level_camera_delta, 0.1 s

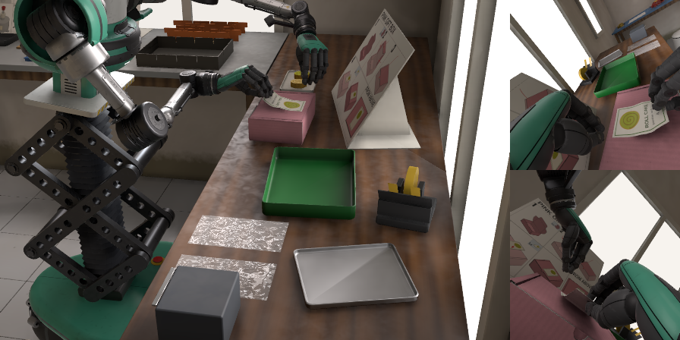R 22 621 1661, 82 53 -20, 54 -84 -5, 0, tips 15 39 124, 20 52 125, 4 51 126, -12 47 121, -28 49 109. L 130 599 1698, -4 93 -37, -25 35 90, 0, tips 14 -41 124, 21 -51 126, 4 -51 125, -12 -51 121, -27 -53 109. Base. Camera 1481, -1 46 89, 100 2 0

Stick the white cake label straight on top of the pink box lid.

R500501500500500501500t500504499i500497499m500499499r499500501l500500500 L499500500500500500500t500497499i501502500m500500500r500500500 B500500500
